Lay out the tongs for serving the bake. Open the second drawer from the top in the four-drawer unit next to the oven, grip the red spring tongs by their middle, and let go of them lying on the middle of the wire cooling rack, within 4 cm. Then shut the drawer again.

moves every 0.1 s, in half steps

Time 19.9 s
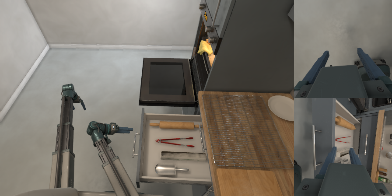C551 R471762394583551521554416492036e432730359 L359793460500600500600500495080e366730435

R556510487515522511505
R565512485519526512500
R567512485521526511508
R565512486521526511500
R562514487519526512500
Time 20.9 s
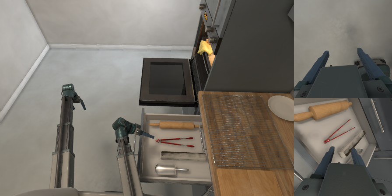C551 R505771389575566502552442437048e463730362 L359793460500600500600500495080e366730435

R554516495519526512505
R552516496520526513500
R551518498521528511500
R549516502519526511500
R549516503519526511504
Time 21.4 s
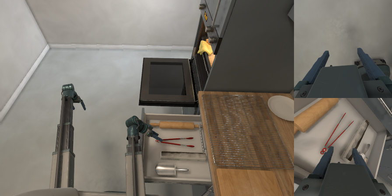C551 R519776389567574496538462416057e478730365 L359793460500600500600500495080e366730435

R548518505520526513500
R550516506520526513500
R549514508519526511500
R548514510519528511505
R546516513520528513500
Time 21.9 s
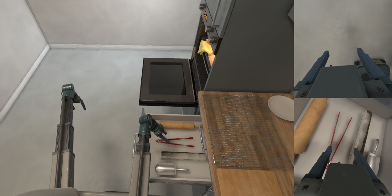C551 R533781391556582495517482403062e494730368 L359793460500600500600500495080e366730435

R544514514520526513500
R544512514519524511500
R541510516518524510500
R532506512514518508500
R520504509509512504503
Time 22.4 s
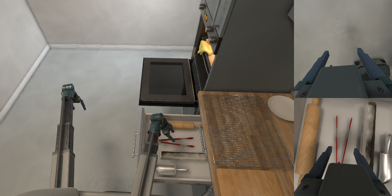C551 R543785395548588497498498400062e508730372 L359793460500600500600500495080e366730435

R507500503504506502500
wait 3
R501498498
hold
hold
L500498500
R501506498e500510500 L500506500e499510502
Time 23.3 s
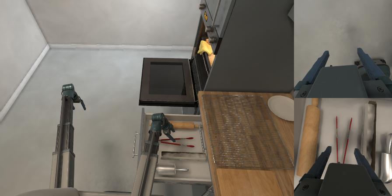C551 R544785396547588497496499400065e509730372 L359793460500600500600500495080e366730435

R501522498e501524498 L501520498e499524502
R501538498e503536499 L501536498e499536502
R500548500e504544500 L501548498e499544502
R500556500e509544499 L500554500e499544502
R501552498e504544500 L500552500e499544502
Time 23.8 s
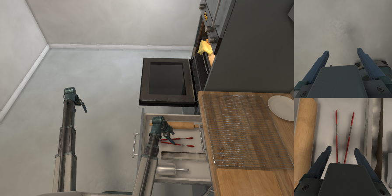C551 R544794396546589497496499400065e510740372 L359801460500600500600500495080e366740435

R499550497e503544499 L501552498e499544502
R498548499e500542500 L501550498e499542502
R498540499e496544500 L501544498e499544502
R500524500e496530500 L500528500e499530502
R501506498
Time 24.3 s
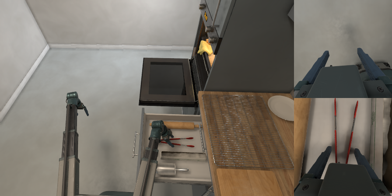C551 R544806396547588497496499400065e509751372 L359814460500600500600500495080e366751435

hold
hold
hold
R500498500502500501460
R500498500502500501460
R501498498500500500460
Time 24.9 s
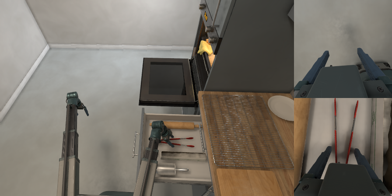C551 R544806396547588498496500400065e509751372 L359814460500600500600500495080e366751435

hold
hold
R501496498500500500460
R501496498500500500460
R498496499500500500490
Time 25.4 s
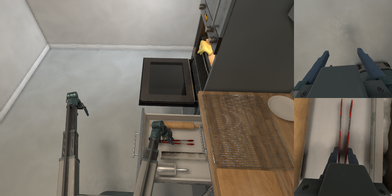C551 R544806396547588498496500400026e509751372 L359814460500600500600500495080e366751435

R498496499500500500490
R501496498500500500490
R501498498500500500491
R501498498500500500494
R498496499500500500494
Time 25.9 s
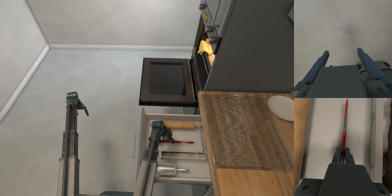C551 R544806396547588497496499400017e509751372 L359814460500600500600500495080e366751435

R496492500500500496492
R492486499500500489494
R485478500500500485494
R480472500500500480494
R483474499499500482500
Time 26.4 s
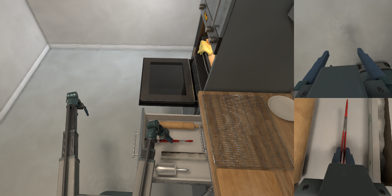C551 R541803396557582497496500400012e502751372 L359814460500600500600500495080e366751435

R487480499501500487500
R492488499501500494500
hold
hold
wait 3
R500494500 L499494497
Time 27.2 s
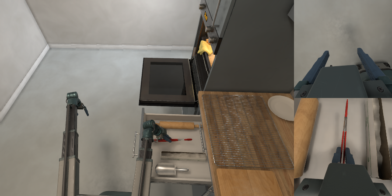C551 R539800396562579497496500400012e498751372 L359814460500600500600500495080e366751435

R500490500 L499490497
R501482498e500486500 L501482498e499486502
R501474498e500478500 L501474498e499478502
R501466498e500470500 L501466498e499470502
R501460498e500464500 L500460500e499464502
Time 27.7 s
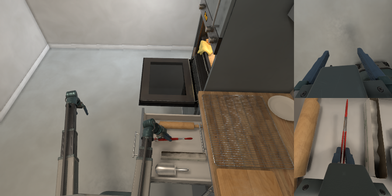C551 R539797396562579497496500400012e498746372 L359810460500600500600500495080e366746435

R501452498e497460501 L500452500e498460504
R498446499e496458500 L501446498e499458502
R498442499e493456501 L501440498e499456502
R501440498e494456499 L500438500e499456502
R501446498e498458499 L500442500e499458502
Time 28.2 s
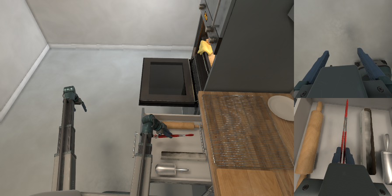C551 R539783396563577497496500400012e497734372 L359797460500600500600500495080e366734435

R501446498e500456500 L501440498e499456502
R501444498e497456501 L501438498e499456502
R501444498e497456501 L501438498e499456502
R500446500e497458501 L499440497e499458502
R500446500e499456502 L499440497e499456502
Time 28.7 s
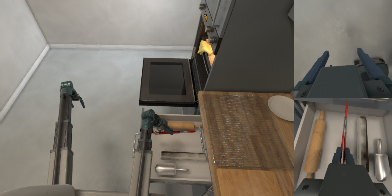C551 R539770396563577497496500400012e497721372 L359784460500600500600500495080e366721435

R501446498e498458499 L500440500e499458502
R501446498e498456499 L500438500e498456504
R501444498e498456499 L501438498e499456502
R501444498e498456499 L501438498e499456502
R499444497e498458499 L501438498e499458502
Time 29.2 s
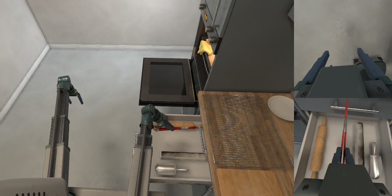C551 R539758396563577497496500400012e497709372 L359772460500600500600500495080e366709435

R499448497e500456500 L501440498e499456502
R501448498e500458500 L501442498e499458502
R501444498e497458501 L501438498e499458502
R501444498e497456501 L500438500e499456502
R501446498e498458499 L498440499e499458502
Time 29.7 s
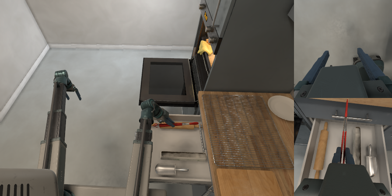C551 R539747396563577497496500400012e497697372 L359761460500600500600500495080e366697435

R500446500e497456501 L499438497e499456502
R498448499e497458501 L501442498e499458502
R499448497e498458499 L501442498e499458502
R501444498e498456499 L501438498e499456502
R501444498e498456499 L501438498e499456502
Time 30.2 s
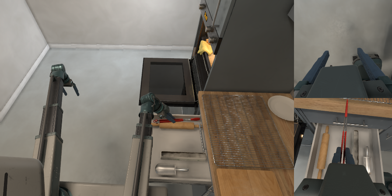C551 R539733396563578497496500400012e497684372 L359747460500600500600500495080e366684435

R501446498e500456500 L501440498e499456502
R501446498e500456500 L501440498e499456502
R501448498e500456500 L499442497e499456502
R501452498e503458499 L499448497e499458502
R501460498e504458500 L501454498e499458502
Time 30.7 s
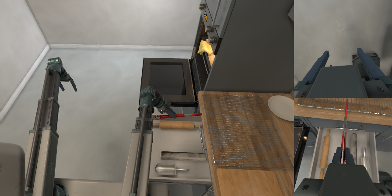C551 R539721396562578497496500400012e498672372 L359734460500600500600500495080e366672435

R501470498e503470499 L501466498e499470502
R499480497e500484500 L501480498e499484502
R499490497 L500490500
hold
hold
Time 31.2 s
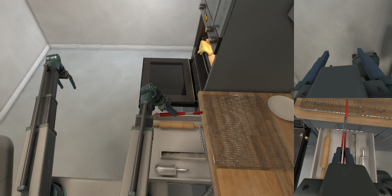C551 R539717396561579497496500400012e498667372 L359730460500600500600500495080e366667435

hold
R517496496500498500500
R535498493500496500500
R563502490501492503500
R585502489500488504500
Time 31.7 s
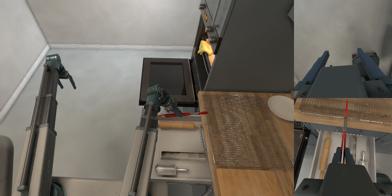C551 R549717395560580500500500400012e505667370 L359730460500600500600500495080e366667435

R599502488498488504500
R600502486498488504500
R602502485498488504500
R600502484500488504500
R602502485500486504500 L499496497
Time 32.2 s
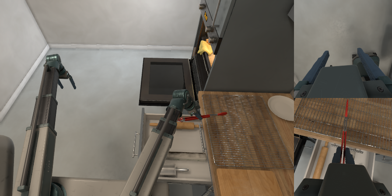C551 R578719392556583506512499401012e529667365 L359730460500600500600500495080e366667435

R600502484498486504500
R600502484498488504500
R600502484500488504500
R598502483500488504500
R600502484498488504500
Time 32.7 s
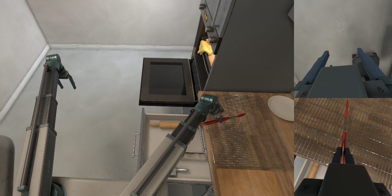C551 R603721388551585512524499403011e556667360 L359730460500600500600500495080e366667435

R600502484498488504500
R597502483500486504500
R595502482500486504500
R590502484498488504500
R566500487499492502500
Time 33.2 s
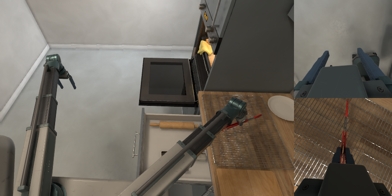C551 R632722384544588517536500407011e583667357 L359730460500600500600500495080e366667435

R541498490500496500500
R518496493500498500500
hold
R498496499
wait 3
R496496498
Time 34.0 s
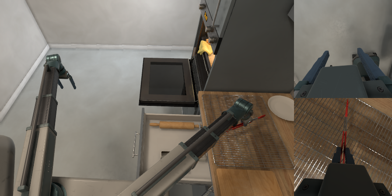C551 R636723383544588517538500407011e589667356 L359730460500600500600500495080e366667435

hold
R496496498
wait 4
L499498497
R499498497
R499500497 L501500498
